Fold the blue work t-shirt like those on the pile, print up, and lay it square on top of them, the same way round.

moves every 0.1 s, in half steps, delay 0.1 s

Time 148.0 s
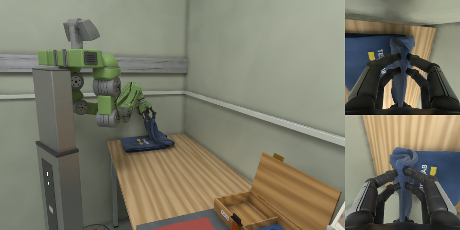C511 R462592677541590516417544467001t518489645i518507644m482510645r482491644e424565596 L446592719541590517583456533003t519511645i518492644m482492644r482510645e375570656

hold
hold
hold
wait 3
R483512490500500503500 L483512490500500503500
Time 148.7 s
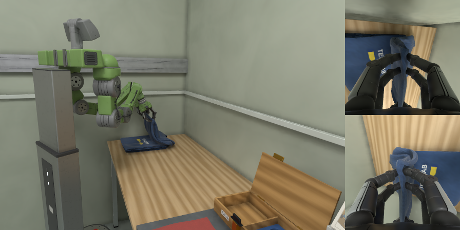C511 R462592677541590516417544467001t518489645i518507644m482510645r482491644e424565596 L446592719541590517583456533003t519511645i518492644m482492644r482510645e375570656

R465524483499500506500 L465524483496500505500
R456532480498500507500 L457530482498500507500
R457530482498500507500 L458528483498500507500
R463532483498500507500r500530482 L460530482498500507500
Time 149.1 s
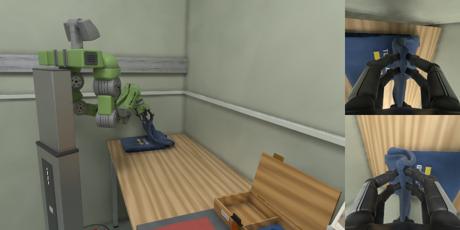C511 R457596674538591515416541466001t518489645i518507644m482510645r482491644e423567593 L440596717538591515585459534003t519511645i518492644m482492644r482510645e372573654

R464530484498502507500 L463532483498502507500
R464530484498502507500 L464530484498502507500
R463530483498500507500 L464530484498500507500
R463530483498500507500 L464530484498500507500
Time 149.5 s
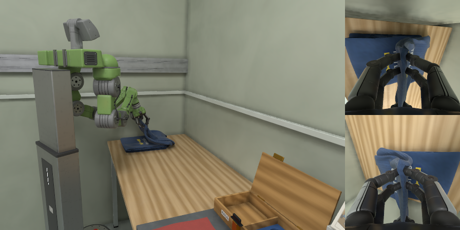C511 R449603671535593513414537466001t518489645i518507644m482510645r482491644e420570590 L432603713534593514586463534003t519511645i518492644m482492644r482510645e367577650

R465528483498500507500 L464528484498500507500
R467528485498500507500 L467528485498500507500
R467528485498500507500 L467528485498500507500
R467528485499500506500 L468528486498500507500
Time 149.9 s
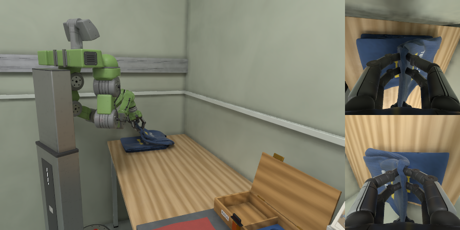C511 R442609668530595512412533465001t518490645i518507644m482510645r482491644e419573587 L425609711530594512588467535003t519511645i518492644m482492644r482510645e363580646

R468528486499500506500 L468528486498500507500
R467530485498500507500 L467528485
R468530484498500507500 L467528485499500506500
R468528484499500506500 L469528485498500507500
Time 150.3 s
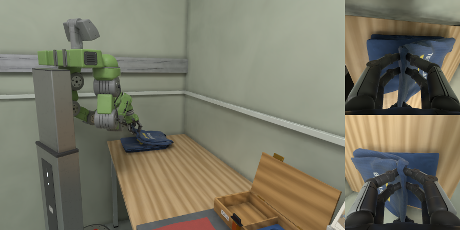C511 R435615666527596510411529465001t518490645i518507644m482510645r482491644e417576585 L418615708527596511589471536003t519511645i518492644m482492644r482510645e360582642

R469528485499500506500 L469528485498500507500
R472526486499500506500 L471528487
R473524487499500506500 L473524487498502504500
R477524489498500504500 L477522489498502504500
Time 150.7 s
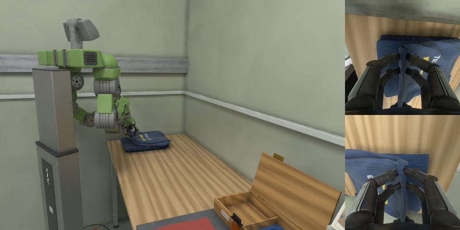C511 R429621663523597509410525464001t518490645i518507644m482510645r482491644e416578582 L412621705523597510590475536003t519511645i518492644m482491644r482510645e356584638

R481520491498500504500 L480520490498500504500
R484518492 L481518491498500504500
R484514492500500503500 L484514492
R485512493 L487512492500500503500
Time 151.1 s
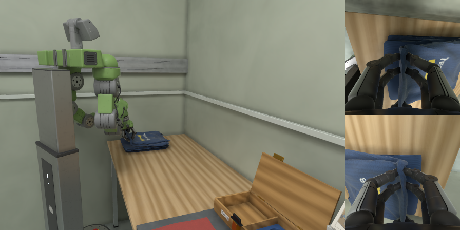C511 R424626661521597508409522464001t518490645i518507644m482510645r482492644e415580581 L407626704521597508591478536003t519511645i518492644m482491644r482510645e354586636

R488512494500500503500 L488512494
R491512494 L491510494
R494508495 L494508495
R496504495 L496504498
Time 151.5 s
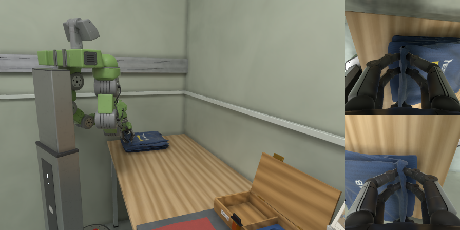C511 R422629661519598508409521464001t518490645i518507644m482510645r482492644e415581580 L405629703520598508591479536003t519511645i518492644m482491645r482510645e353587634

hold
hold
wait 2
R498498497t500519490i500473484m500471483r500527484 L496498495501500502500t499480489i500527484m500528483r500471483
R495498496t500510495i500487493m500484492r500514493 L494498495500500503500t499490495i500514494m500515493r500484493
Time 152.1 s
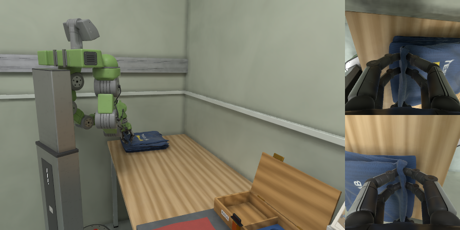C511 R421630660519598508409521464001t518490645i518507644m482510645r482492644e415582580 L404629703520598508591479536003t519511645i518492644m482491645r482510645e353587634

R492498496500500503500t500497501i500504501m500501500r500497501 L494498495t499502500i500497501m500498500r500501500
R492498496t500494501i500509502m500506501r500492502 L495498496500500503500t500506502i500492503m500493502r500506502
R494498495500500503500t501490502i500513502m500510501r500488502 L495498496500500503500t500510501i500487502m500488501r500510501
R494498495t501493502i500510502m500507501r500492502 L494498495t500506501i500491501m500492501r500507501
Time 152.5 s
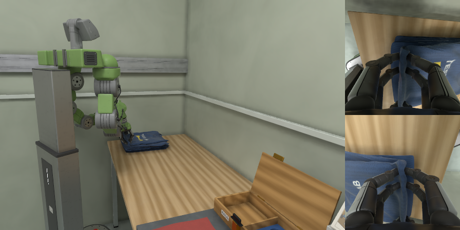C511 R420630660518598507409520464009t518486646i518512645m482513646r482487645e415582580 L403629702518598508591480536010t518514646i518488646m482488646r482513646e352587634

R495498496500500503500t500493501i500508501m500507501r500492501 L494500495498500501500t500506500i500492500m500492500r500508500
R495498496t500498500i500503500m500503500r500497500 L494500495500500503500t500502500i500497500m500497500r500503500
R495498496500500503500t500496500i500504500m500505500r500496500 L495498496500500503500t500505500i500496500m500496500r500505500
R494498495t500499500i500501500m500502500r500499500 L494498495t500503500r500503500
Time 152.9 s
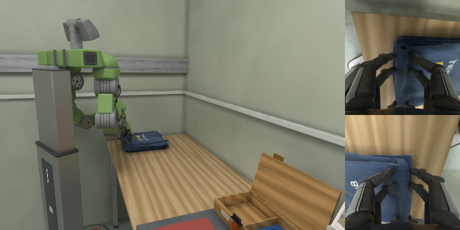C511 R419629659517598507409518463029t519478647i518522647m482522647r482478647e415582579 L402629702517598507591482536028t518522647i518478647m482478646r482522647e352586634

R494498495500500503500t500495500i500504500m500505500r500495500 L494498495500500503500t500505500i500495500m500495500r500505500
R494500495t500499500i500502500m500502500r500498500 L494498495t500502500i500497500m500497500r500502500
R494500495498500501500t500495500i500506500m500505500r500494500 L495498496500500503500t500504500i500495500m500495500r500505500
R494500495498500501500t500499500i500502500m500501500r500498500 L493498498t500502500i500498500m500498500r500503500
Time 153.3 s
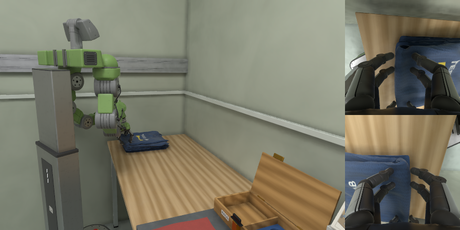C511 R418629659515599507408517463035t519474647i518526647m482526647r482474647e415582579 L401629701515599507592483536037t518527647i518474647m482474647r482526647e352586633

R493498498500500503500t500494500i500506500m500506500r500494500 L495498496498500501500t500505500i500495500m500495500r500506500
R493498498500500503500t500498500i500501500m500502500r500499500 L494498495498500501500t500502500i500498500m500498500r500502500
R495498496t500496500i500504500m500505500r500496500 L494498495500500503500t500503500i500496500m500496500r500503500
R495498494500500503500 L495498496500500503500t500502500
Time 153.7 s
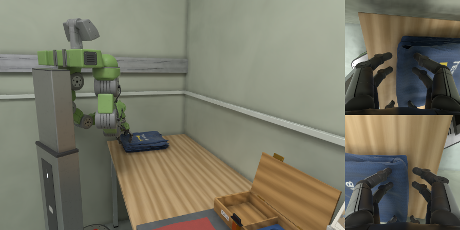C511 R416629659514599506408515463045t519469647i518530647m482530647r482470647e414581579 L400629701514599505592485537046t518531647i518469647m482469647r482531647e352586633

R496498495 L496498498
L498498497
hold
hold
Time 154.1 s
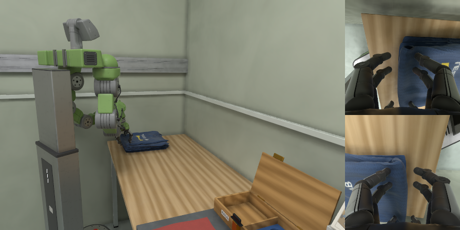C511 R416629658513599505408514463049t519467647i518533647m482533647r482467647e415581579 L399629700513599505592486537050t518533647i518467647m482467647r482532647e352586633

R498488497 L499486498
R498476497 L498476497
R496470495500500497500 L498470497
R496472495 L496470495502500499500
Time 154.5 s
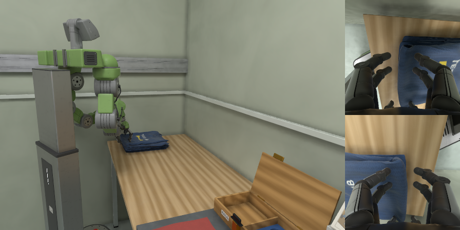C511 R415626658513599505408514463049t519467647i518533647m482533647r482467647e414581579 L398626700513599505592486537050t518533647i518467647m482467647r482533647e352585633

R498472497 L498468497
R499470498t500498500i500502500m500501500r500498500 L498470497t500503500i500498500m500498500r500503500
R499470498t500497500i500503500m500502500r500497500 L499472498499500498500
R499470498500500497500t500498500i500502500m500501500r500498500 L499472498i500498500m500498500
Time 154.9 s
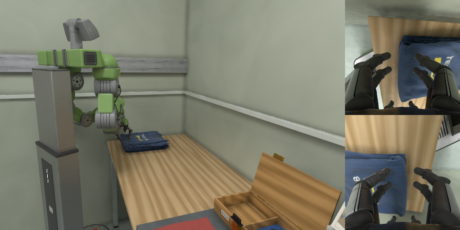C511 R415620658514599505408515463051t519466647i518533647m482534647r482466647e414578580 L398620700514599506592485536052t518534647i518466647m482466647r482534647e352583633

R498470497t500494500i500506500m500506500r500494500 L499470498t500505500i500494500m500494500r500506500
R499470496t500498500i500502500m500502500r500498500 L500470497502500499500t500502500i500497500m500497500r500503500
R499472496502500499500t500494500i500506500m500507500r500494500 L499470496t500507500i500493500m500493500r500507500
R500472497t500498500i500502500m500503500r500498500 L499470496500500497500t500502500i500497500m500497500r500502500
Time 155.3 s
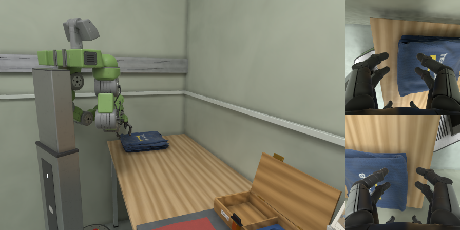C511 R415614658515599506408516463059t519462647i518537647m482537647r482462647e414575580 L398615700515599506592483537060t518538647i518462647m482462647r482538647e352580634

R500470497500500497500t500493500i500507500m500508500r500493500 L500470497t500507500i500493500m500493500r500507500
R500470497t500498500i500503500m500502500r500497500 L500470497500500497500t500502500i500497500m500497500r500503500
R500470497500500497500t500494500i500507500m500507500r500493500 L500470497t500507500i500493500m500493500r500507500
R500470497502500496500t500497500i500504500m500503500r500497500 L502470496502500499500t500502500i500497500m500497500r500503500
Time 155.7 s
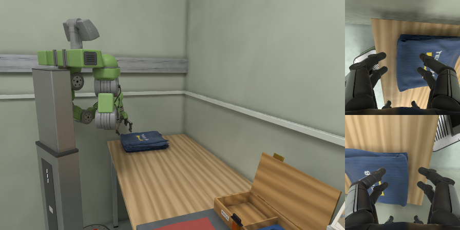C511 R415609658516598507409518464070t519457647i518543647m482543647r482457647e413572581 L398608700517598507591482536072t518544647i518456647m482456647r482544647e352578634

R502470496t500492499i500508499m500508499r500492499 L502472496500500497500t500507500i500493500m500493500r500507500
R502472496500500497500t500497499i500503499m500503499r500497499 L502470496502500496500t500503500i500497500m500497500r500503500
R502472496500500497500t500493500i500508500m500508500r500492500 L502470496t500507500i500493500m500493500r500507500
R502470496502500496500t500499500i500502500m500502500r500498500 L502470496500500497500t500502500i500498500m500498500r500502500
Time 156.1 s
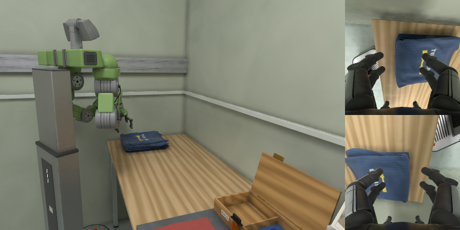C511 R415603657519598508409520464083t519450646i518549646m482549646r482451646e413569581 L398603700519598508591479536084t518550647i518450647m482450647r482550647e352576635

R502470496502500496500t500494500i500506500m500506500r500494500 L502470496502500496500t500506500i500493500m500493500r500507500
R503470498t500499500i500501500m500501500r500499500 L502470496502500496500t500501500i500498500m500498500r500502500
R502470496500500497500t500494500i500506500m500506500r500493500 L502470496t500506500i500494500m500494500r500506500
R505472496502500496500t500489500i500511500m500511500r500489500 L503472498500500497500t500511500i500490500m500490500r500510500
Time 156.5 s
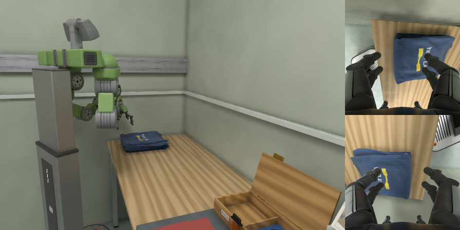C511 R416597657521597509409522464093t519445647i518554647m482554647r482446647e413565581 L399597699521597509590477536094t518555647i518445647m482445647r482555647e352573635

R502482496t500487500i500515500m500515500r500485500 L503482498t500515500i500485500m500485500r500515500
Rt500486500i500515500m500515500r500485500 Lt500514499i500485499m500485499r500515499
Rt500491500 Lt500509499
Rt500494500
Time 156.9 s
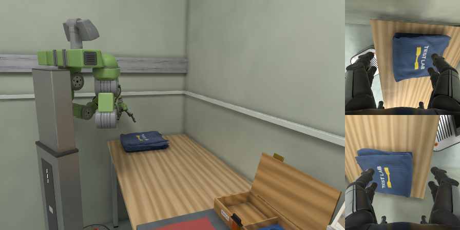C511 R416594657522597509410524464126t519428647i518572647m482572647r482427647e413563581 L399594699522597509590476536126t518572646i518428647m482428646r482572647e353571635

Rt500499500 Lt500500501
Lt500499500
Lt500499500
hold
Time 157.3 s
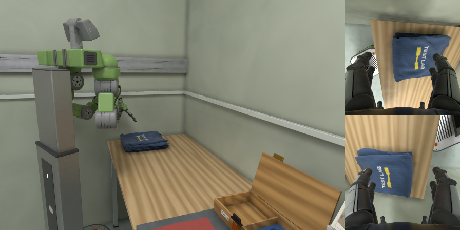C511 R416594657522597509410524464126t519426647i518574647m482574647r482426647e413563581 L399594699522597509590476536126t518574647i518426646m482426646r482574646e353571635

hold
hold
hold
hold
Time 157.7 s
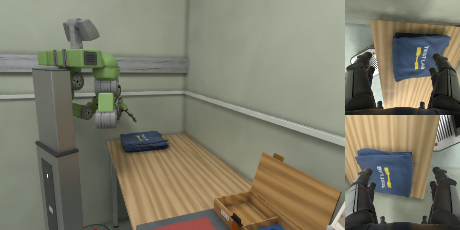C511 R416594657522597509410524464126t519426647i518574647m482574647r482426647e413563581 L399594699522597509590476536126t518574646i518426646m482426646r482574646e353571635

done
